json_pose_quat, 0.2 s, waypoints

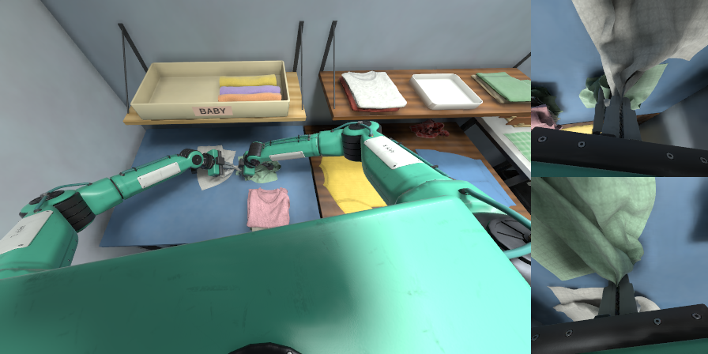R 605 12 43, 21 34 -91, -97 18 -16, 2. L 617 65 88, 20 -63 -75, 96 -5 29, 2. Base. Camera 122 -11 807, 49 -9 -87, -18 -98 0
{"right": {"position": [0.605, 0.012, 0.043], "rotation": [0.197, -0.636, 0.744, 0.063], "gripper": 0.002}, "left": {"position": [0.617, 0.065, 0.088], "rotation": [0.326, 0.709, 0.609, -0.141], "gripper": 0.002}, "base": [0.000, 0.000, 0.000]}

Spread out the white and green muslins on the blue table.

{"right": {"position": [0.604, 0.011, 0.038], "rotation": [0.149, -0.642, 0.752, 0.019], "gripper": 0.000}, "left": {"position": [0.616, 0.064, 0.090], "rotation": [0.346, 0.701, 0.602, -0.163], "gripper": 0.001}}
